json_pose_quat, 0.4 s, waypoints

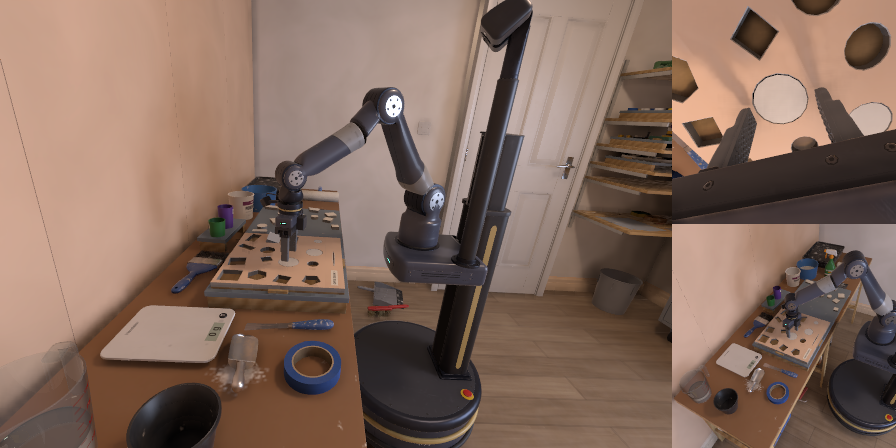R 507 238 98, 0 0 -100, -20 -98 0, 61. Base. Camera 414 1051 484, -4 -94 -34, -100 2 7
{"arm": {"position": [0.507, 0.238, 0.098], "rotation": [0.001, -0.995, 0.099, -0.001], "gripper": 0.061}, "base": [0.000, 0.000, 0.000]}

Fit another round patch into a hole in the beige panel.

{"arm": {"position": [0.489, 0.093, 0.113], "rotation": [0.003, -0.993, 0.116, -0.002], "gripper": 0.040}}
